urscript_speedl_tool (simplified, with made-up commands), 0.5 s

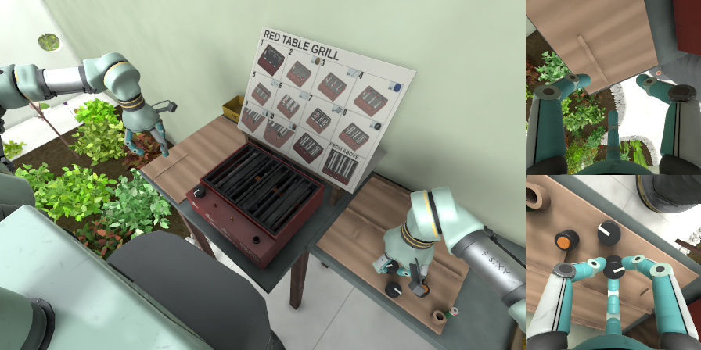R 267 639 237, 0 100 0, -75 0 67, 25, tips 0 -20 145, 19 11 145, -17 10 145. L -364 536 581, 0 100 0, 78 0 -62, 74, tips 0 45 147, 39 -22 146, -39 -23 146. Base. Camera 676, -5 77 64, 100 7 0

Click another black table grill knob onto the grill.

right: speedl(in_tool([0.048, 0.121, -0.087, 0.00, 0.00, -0.17]), a=5)
right: rq_move(236)
right: set_thumb([0.000, 0.000, 0.000])
right: set_index([0.000, 0.000, 0.000])
right: set_middle([0.000, 0.000, 0.000])
left: speedl(in_tool([0.000, 0.001, 0.000, 0.00, 0.00, 0.00]), a=5)
left: rq_move(122)
left: set_thumb([0.000, 0.000, 0.000])
left: set_index([0.000, 0.000, 0.000])
left: set_middle([0.000, 0.000, 0.000])
set_base([0.000, 0.000, 0.000])
